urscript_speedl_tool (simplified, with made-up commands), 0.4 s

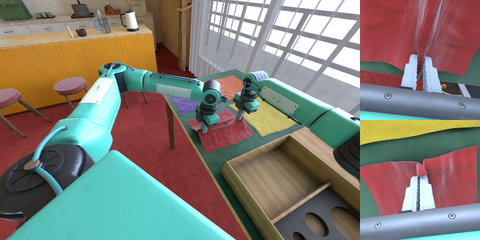R 311 483 490, 1 100 0, 40 -1 -92, 2. L 114 483 406, 0 100 0, 39 0 -92, 10. Base. Camera 532, 0 72 70, 100 0 0

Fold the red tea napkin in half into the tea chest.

right: speedl(in_tool([-0.002, 0.001, -0.031, 0.00, 0.00, 0.00]), a=5)
right: rq_move(255)
left: speedl(in_tool([0.000, 0.000, -0.030, 0.01, 0.00, -0.01]), a=5)
left: rq_move(241)
set_base([0.000, 0.000, 0.000])
